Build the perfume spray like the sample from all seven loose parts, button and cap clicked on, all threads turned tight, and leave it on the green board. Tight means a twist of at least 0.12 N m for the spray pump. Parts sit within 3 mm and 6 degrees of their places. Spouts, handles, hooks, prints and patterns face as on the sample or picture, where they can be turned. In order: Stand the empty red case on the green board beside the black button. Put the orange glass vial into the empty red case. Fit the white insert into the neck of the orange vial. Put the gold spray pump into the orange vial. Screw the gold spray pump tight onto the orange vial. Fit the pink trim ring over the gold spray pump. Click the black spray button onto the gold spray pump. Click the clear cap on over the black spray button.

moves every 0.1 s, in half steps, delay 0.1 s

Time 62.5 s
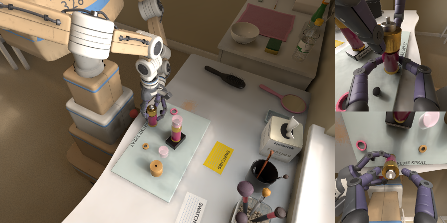C553 R487684392500600500465500406048t500468646i500532646e457579363 L486700394485534407401500516030t500523645i500476646e482636498

R498498501500384500500t500505500i500496500e499496503
R498498501499404498500
R498496501500428500500t500505500i500496500
R497498499500462500500t500505500i500496500
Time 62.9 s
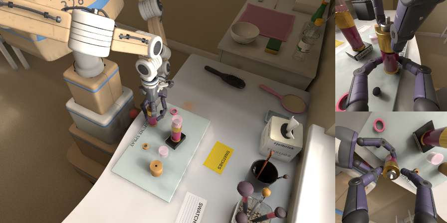C553 R487684392500600500533500406040t500472646i500529646e457578364 L486700394485534407401500516030t500523645i500476646e482636498

R497498499500488500500t500505500i500496500
Rt500505500i500496500
Rt500501499i500499500
R497498499500504500500t500511496i500484495
R497500499500522500500t500521492i500469488
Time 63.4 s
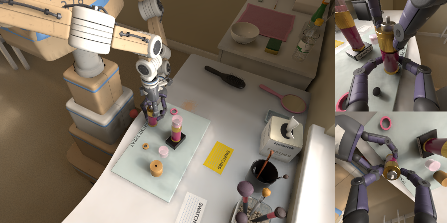C553 R487684392500600500538500408036t500475646i500527647e457577364 L486700394485534407401500516030t500522645i500476646e482635498

R498500501500546500500t500528488i500460481
R498500501499574498500
R497500499499596498500t500528487
R496498499500608500500
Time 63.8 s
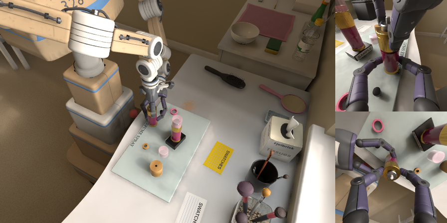C553 R487685392500600500501500400032t500477645i500525646e456581362 L486700394485534407401500516030t500522645i500476646e482635498

R496498499500610500500t500528488
R498500501500610500500i500461481
R498500501500612500500
R498498501500610500500
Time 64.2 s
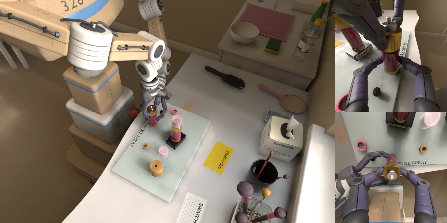C553 R487685392500600500430500428031t500477645i500525646e454587360 L486700394485534407401500516030t500523645i500476646e482635498

R496498499500612500500
R496498499500610500500
R496498501500610500500
R498498501500610500500e499512504
